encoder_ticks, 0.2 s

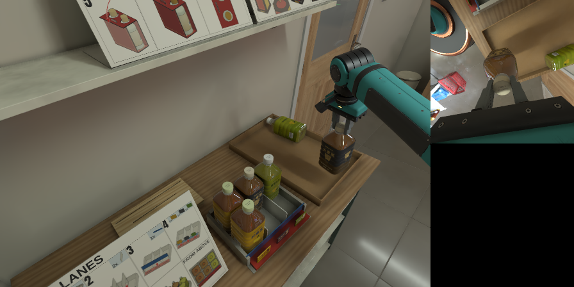R joints 48 -8 89 -13 94 69, 372 -424 303, -11 -21 -97, 88 -48 0, 33. Camera 392 309 769, 43 -65 -63, -86 -50 -7
2598,1962,3060,1902,3112,2836,33

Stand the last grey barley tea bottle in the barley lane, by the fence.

2552,1891,3125,1863,3058,2708,25
